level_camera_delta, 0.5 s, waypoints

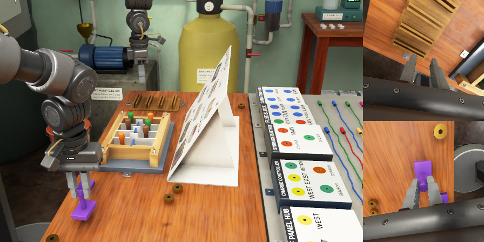R -237 538 706, 1 100 0, -100 1 5, 17. L -156 503 1339, 0 100 0, 19 0 -98, 27. Base. Camera 624, -1 45 89, 100 2 0

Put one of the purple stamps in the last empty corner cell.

R517438540500471501496 L499499500500500500500 B500500500
